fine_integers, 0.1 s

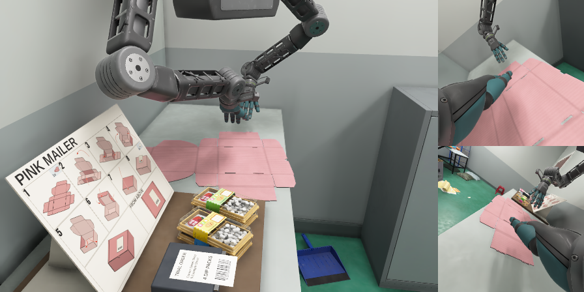R 137 -345 857, -7 12 -99, -50 86 13, 28, tips 55 104 74, 26 141 100, 5 153 102, -18 145 97. L -44 -7 921, -3 5 -100, -58 81 6, 28, tips 55 -104 74, 26 -141 100, 5 -153 101, -18 -145 98. Base. Camera -717 851 1358, 60 -69 -40, -75 -66 1
13725,-34478,85691,8083,-29916,-2023,2839,5517,10372,7450,2608,14103,10016,474,15319,10211,-1790,14513,9732,-4368,-676,92112,9546,-29796,-860,2841,5538,-10380,7426,2609,-14111,10007,474,-15332,10149,-1795,-14471,9768,0,0,0

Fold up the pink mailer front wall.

13740,-34505,85687,8086,-29917,-2017,2868,5605,10355,7448,2684,14274,9777,481,15333,10195,-1755,14458,9807,-5980,197,91914,8987,-29849,-1103,2862,5622,-10362,7428,2684,-14273,9777,481,-15334,10144,-1757,-14464,9783,0,10,1
